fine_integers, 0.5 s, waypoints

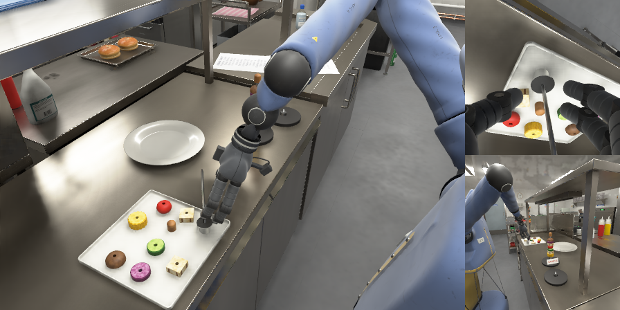R 529 160 955, 18 36 -92, -71 69 13, 48, tips 0 -36 176, 15 35 178, -15 34 178. Base. Camera 56 542 1552, 59 -55 -59, -68 -73 1
52949,15958,95464,-10515,25993,3856,4769,0,-3592,17636,1517,3477,17789,-1517,3377,17792,0,0,0

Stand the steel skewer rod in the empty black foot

53147,16283,94388,-10559,25993,3860,4735,0,-3559,17646,1517,3517,17770,-1517,3449,17784,4,0,1
